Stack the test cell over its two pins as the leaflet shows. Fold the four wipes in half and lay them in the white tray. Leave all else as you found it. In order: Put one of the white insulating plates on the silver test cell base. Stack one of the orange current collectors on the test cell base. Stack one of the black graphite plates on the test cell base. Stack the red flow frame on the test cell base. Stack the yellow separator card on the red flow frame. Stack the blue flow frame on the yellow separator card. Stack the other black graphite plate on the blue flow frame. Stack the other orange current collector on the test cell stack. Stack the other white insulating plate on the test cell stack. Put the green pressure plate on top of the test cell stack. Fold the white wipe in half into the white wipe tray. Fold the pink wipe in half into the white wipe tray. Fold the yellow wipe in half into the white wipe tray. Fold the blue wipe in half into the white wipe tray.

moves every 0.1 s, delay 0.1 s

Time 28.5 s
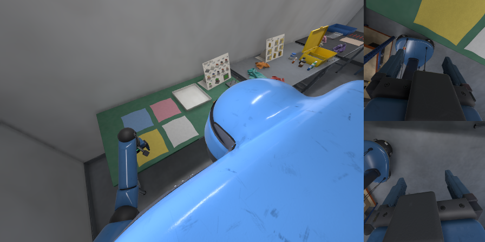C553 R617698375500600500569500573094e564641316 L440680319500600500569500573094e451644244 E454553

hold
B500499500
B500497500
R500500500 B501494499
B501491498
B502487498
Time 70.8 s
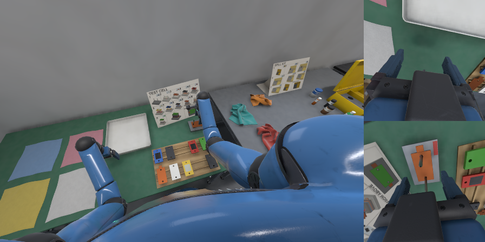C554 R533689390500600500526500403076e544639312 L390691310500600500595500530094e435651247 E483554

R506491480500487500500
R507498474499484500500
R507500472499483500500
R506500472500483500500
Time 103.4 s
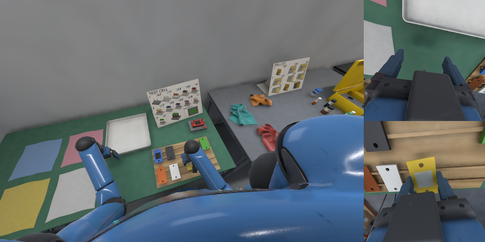C554 R514698313499600499591501542055e560653249 L390691310500600500595500530094e435651247 E483554

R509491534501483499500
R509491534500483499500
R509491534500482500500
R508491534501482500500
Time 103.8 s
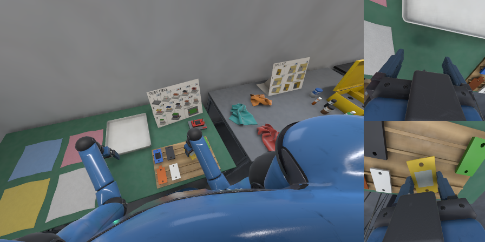C554 R518694328499600499576501565056e552654258 L390691310500600500595500530094e435651247 E483554

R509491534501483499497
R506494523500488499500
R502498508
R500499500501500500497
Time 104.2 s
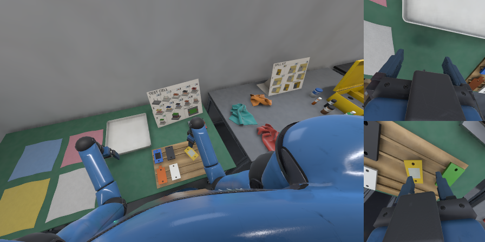C554 R521691341500600499559501581049e548654269 L390691310500600500595500530094e435651246 E483554

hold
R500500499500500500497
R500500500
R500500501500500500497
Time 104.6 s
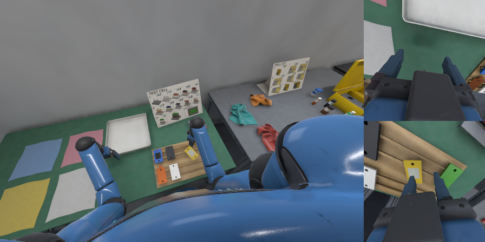C554 R521691342500600500559500581043e548654270 L390691310500600500595500530094e435651247 E483554

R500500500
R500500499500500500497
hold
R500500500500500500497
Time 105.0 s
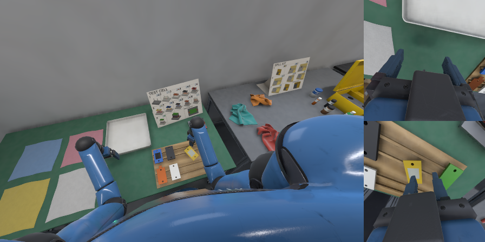C554 R521691341500600500559500581037e548654269 L390691310500600500595500530094e435651246 E483554

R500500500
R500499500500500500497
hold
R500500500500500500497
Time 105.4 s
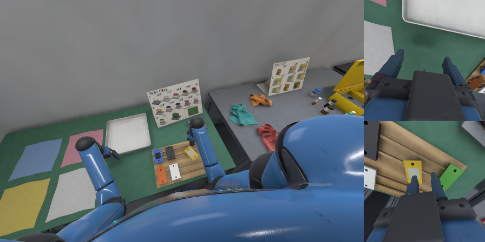C554 R521691341500600500559500581031e548654269 L390691310500600500595500530094e435651247 E483554

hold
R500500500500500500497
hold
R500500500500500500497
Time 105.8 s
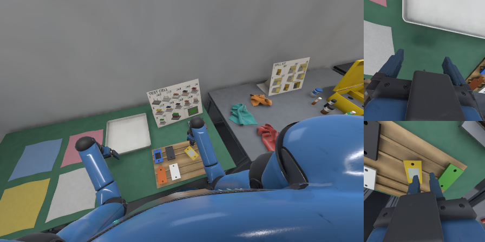C554 R521691341500600500559500581025e548654269 L390691310500600500595500530094e435651247 E483554

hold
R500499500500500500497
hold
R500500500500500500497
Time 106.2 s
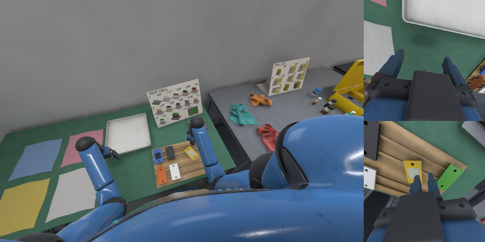C554 R521691341500600500559500581019e548654269 L390691310500600500595500530094e435651247 E483554

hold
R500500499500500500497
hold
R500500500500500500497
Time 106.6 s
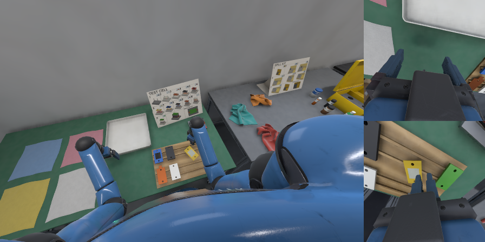C554 R521691341500600500559500581013e548654269 L390691310500600500595500530094e435651247 E483554

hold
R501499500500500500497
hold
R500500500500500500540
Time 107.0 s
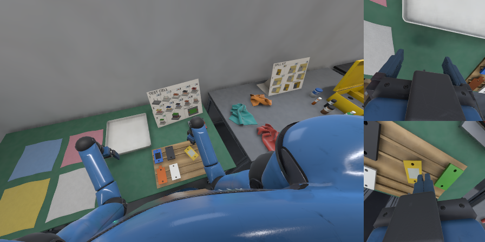C554 R521691341500600500559500581005e548654269 L390691310500600500595500530094e435651247 E483554

R500501499
R500501497500501500540
R501504491501503500539
R501507485501505499532
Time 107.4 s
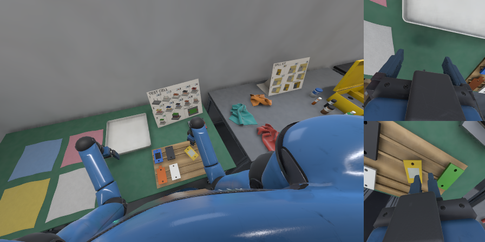C554 R521691341500600499559501581026e548654269 L390691310500600500595500530094e435651247 E483554

R502509480501507499500
R502511477501508500508
R502512477501508500500
R502512480501507499500
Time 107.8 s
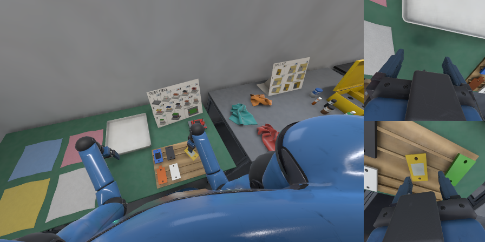C554 R522695333501600501567499575063e551654260 L390691310500600500595500530094e435651247 E483554

R501514487
R500515494500502500500
R500515498
R500515500
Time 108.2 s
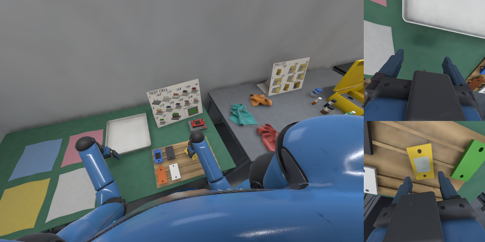C554 R523702327502600502572497570063e554654254 L390691310500600500595500530094e435651247 E483554

R500515500
R500514500
R500512500
R500509500
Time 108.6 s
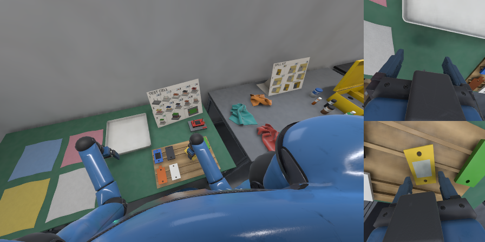C554 R523708327502600502572498569063e554654253 L390691310500600500595500530094e435651247 E483554

R501507499
R500505500
R500504500
hold
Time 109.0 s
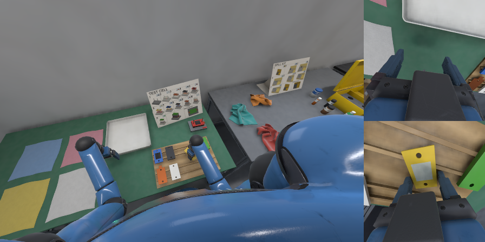C554 R523712327502600502572498569063e555654253 L390691310500600500595500530094e435651247 E483554

hold
R500500500500500500497
hold
hold
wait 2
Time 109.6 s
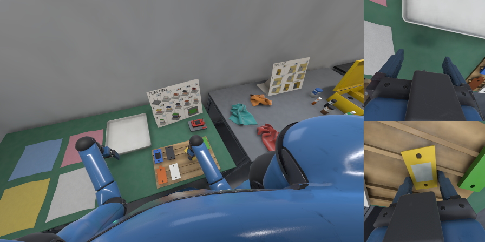C554 R523712327502600502572498570060e555654253 L390691310500600500595500530094e435651247 E483554

R500500500500500500497
hold
R500500500500500500497
hold
R500500500500500500497
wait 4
R500499500
R500498500
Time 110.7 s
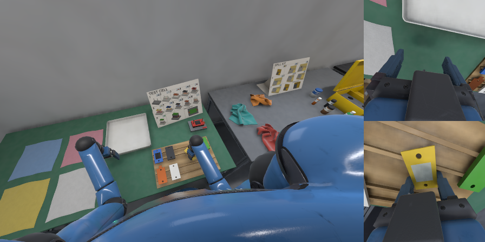C554 R523712327502600502572498570056e554654253 L390691310500600500595500530094e435651247 E483554

R500494500
R500490500
R500487500
R500486500
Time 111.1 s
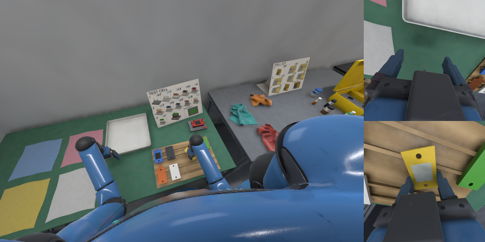C554 R523710326502600502572498570056e554654253 L390691310500600500595500530094e435651247 E483554

R500488500
R500489500
R500492500
hold
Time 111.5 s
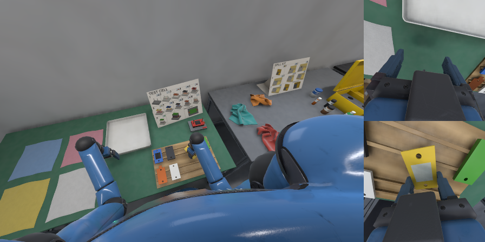C554 R523705327502600502572498570056e554654253 L390691310500600500595500530094e435651247 E483554

R500499500
hold
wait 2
R501498501500499500500
R503495505500497500500
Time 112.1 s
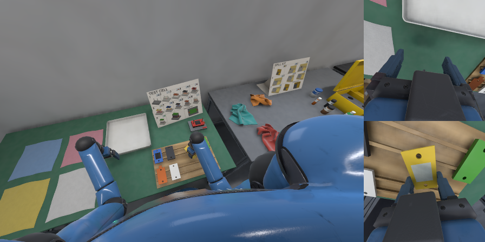C554 R523704327502600502572498570056e554654253 L390691310500600500595500530094e435651247 E483554

R504491509500495499500
R505486514499492499500
R507483518499490499500
R508482520499489498500
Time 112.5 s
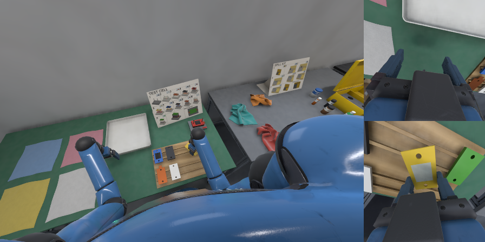C554 R524699332502600501565498576056e552654257 L390691310500600500595500530094e435651247 E483554

R508483521499488498500
R508486524499487499500
R507489525499487499500
R507491526499487498500
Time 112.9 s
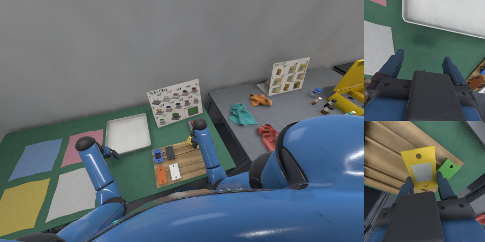C554 R528692342504600500549498587056e549654266 L390691310500600500595500530094e435651247 E483554

R508492527499487498500
R508492528499487498500
R507492528499487498500
R507492527499487499500
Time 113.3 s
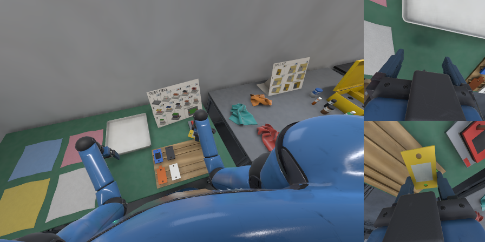C554 R531689354507600499531499595056e546653278 L390691310500600500595500530094e435651246 E483554

R507492527499487499500
R507493527499488498500
R507495528499488498500
R506497528499488499500
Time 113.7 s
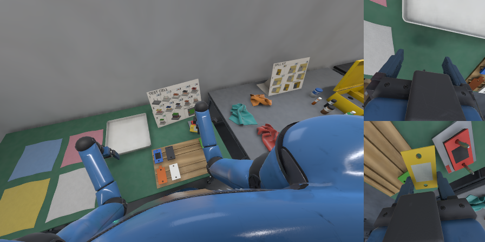C554 R534686366509600498512501599056e544649290 L390691310500600500595500530094e435651247 E483554

R505498528500489499500
R505498529500489499500
R505499529499489499500
R505499528499489499500
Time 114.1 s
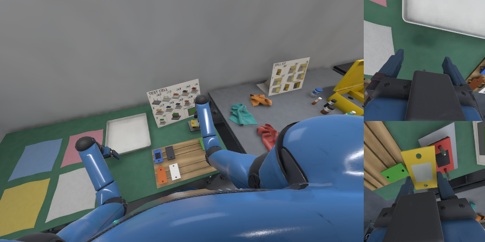C554 R536685379511599499494502600056e543645301 L390691310500600500595500530094e435651247 E483554

R506499527500489499500
R505500524500491499500
R503502520500493499500
R502504512500495499500
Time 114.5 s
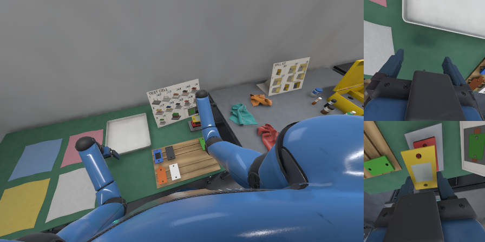C554 R538686390513599499479504598056e543639311 L390691310500600500595500530094e435651246 E483554

R501505505
R500505502
R500504500
R500502499
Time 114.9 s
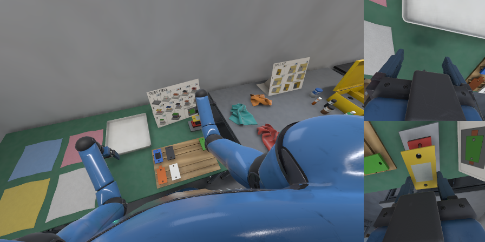C554 R538688393513599499476504597056e543637314 L390691310500600500595500530094e435651247 E483554

R500501499
R500500500
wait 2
R500500500
R500501500
R500503500
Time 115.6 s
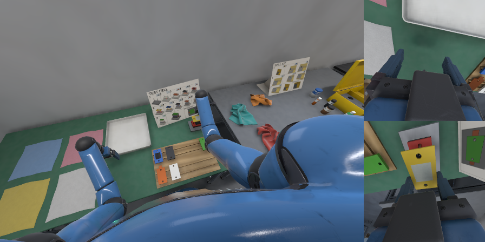C554 R538688392513599499476504597056e543637314 L390691310500600500595500530094e435651247 E483554

R500505500
R500508500
R500510499
R500513500
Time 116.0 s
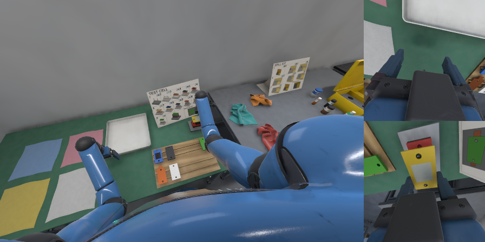C554 R538691392513599499476504597056e543637314 L390691310500600500595500530094e435651247 E483554

R500516500
R500516500
R500514500
R500510500
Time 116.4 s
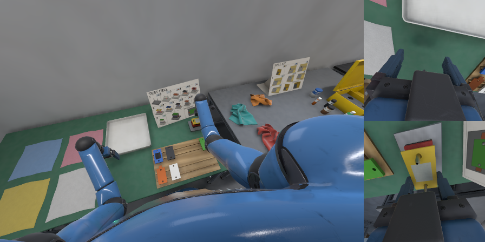C554 R538698392513599499476504597056e543637314 L390691310500600500595500530094e435651247 E483554

R500506500
R500504500
hold
hold
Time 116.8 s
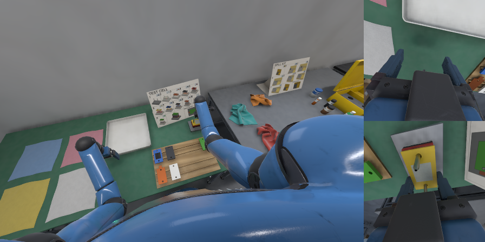C554 R538701393513599499476504597056e543637314 L390691310500600500595500530094e435651247 E483554

hold
R500500500500500500521
hold
hold
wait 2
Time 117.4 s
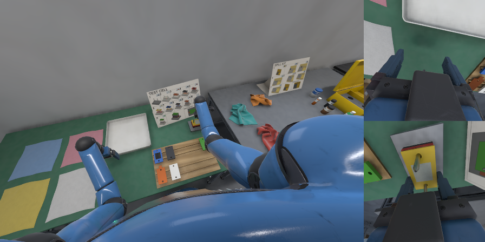C554 R538701393513599499476504597063e543637314 L390691310500600500595500530094e435651247 E483554

hold
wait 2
R500498499
R500495499
R500487500
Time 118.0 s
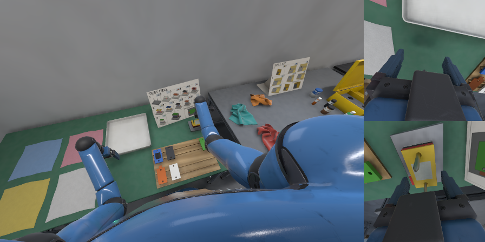C554 R538701392513599499476504597077e543637314 L390691310500600500595500530094e435651247 E483554

R500477500
R499471499
R497470497500501501500
R491477492500505502500
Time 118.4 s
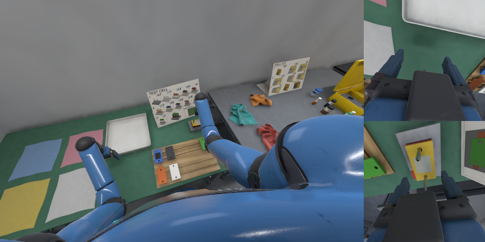C554 R538692392513599500476504597077e543637314 L390691310500600500595500530094e435651246 E483554

R483486486500509502500
R476494480501513503500
R472499476501515504500
R470501474501516505500
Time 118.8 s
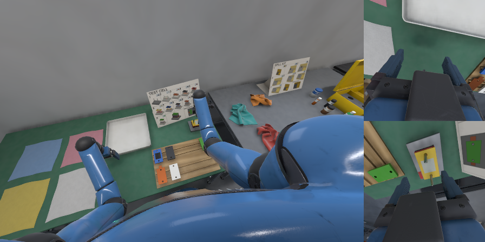C554 R531685387510600499489502599077e541640309 L390691310500600500595500530094e435651246 E483554

R470501475501516505500
R471501475501516505500
R470502475501517504500
R470504474500517503500
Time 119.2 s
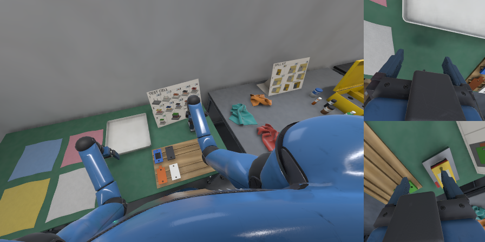C554 R518686375503600500513500599077e539645301 L390691310500600500595500530094e435651247 E483554

R470506474500516501500
R470507474500516500500
R471507474500517500500
R471507474500517501500
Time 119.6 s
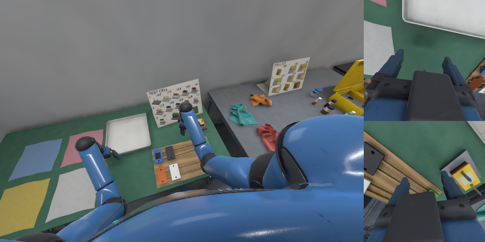C554 R505688364501600500538499593077e537648292 L390691310500600500595500530094e435651247 E483554

R470507474499517501500
R471507474499517500500
R471507474500517500500
R470507474500517501500
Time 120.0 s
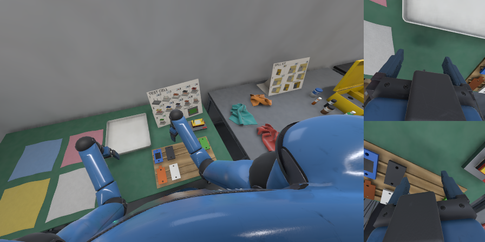C554 R492691352501600500561499580077e534649286 L390691310500600500595500530094e435651247 E483554

R470507474500517501500
R470507474500517500500
R471507474499516500500
R471507474499516501500
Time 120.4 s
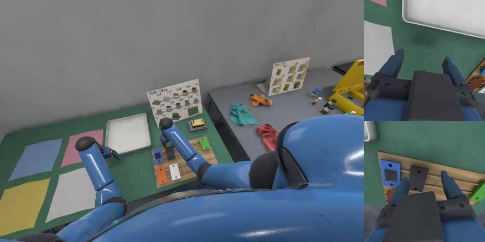C554 R479694340501600501579499561077e532650282 L390691310500600500595500530094e435651247 E483554

R470507475500517501500
R471508475500517501500
R474509476500515501500
R481511483500511500500
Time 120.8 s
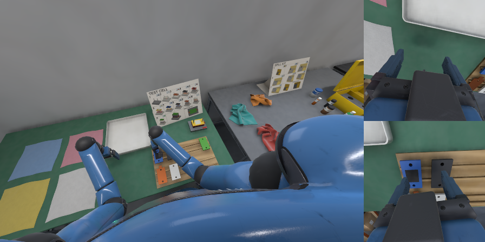C554 R467698329501600500592499539077e528650279 L390691310500600500595500530094e435651247 E483554

R488514490500507500500
R494516496
R499517499
R500517500
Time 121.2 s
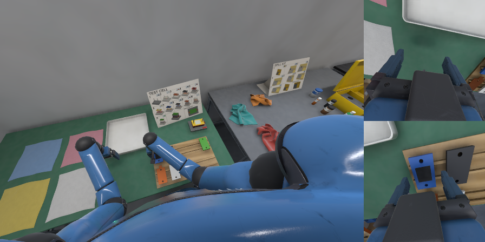C554 R461704324501600501596499528077e526649278 L390691310500600500595500530094e435651247 E483554

R500515500
R500508500
R500503500
hold
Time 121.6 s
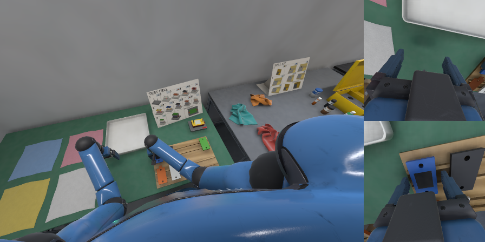C554 R461710324500600500596499528077e526649278 L390691310500600500595500530094e435651247 E483554

hold
hold
R500500499500500500497
hold
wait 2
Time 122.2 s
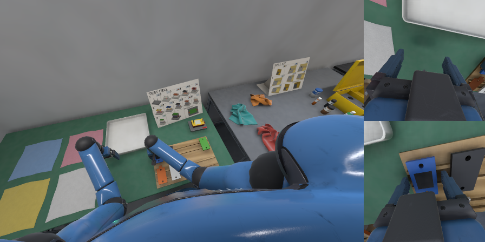C554 R461711324500600500596500528077e526649278 L390691310500600500595500530094e435651247 E483554

R501500500500500500497
hold
R500499500500500500497
hold
